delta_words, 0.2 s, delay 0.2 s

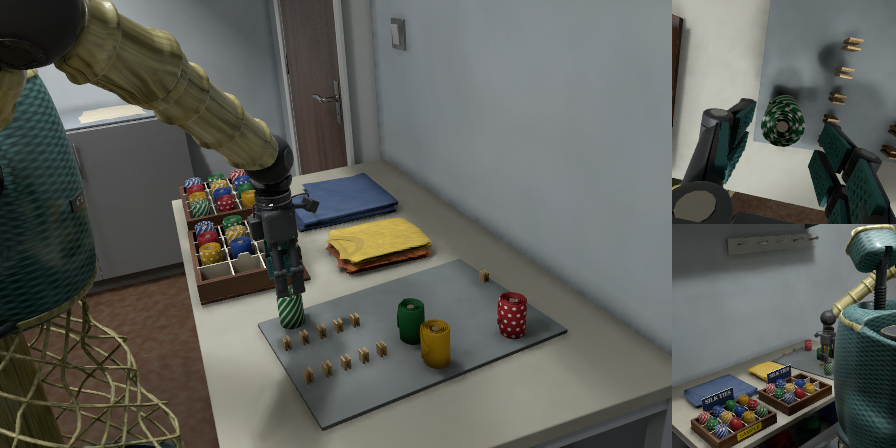R -143 521 942, 1 100 0, 30 0 -95, 64. Base. Camera 630, -4 41 91, 100 9 0

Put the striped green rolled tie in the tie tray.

R right 1 down 24 away 3 B500500500
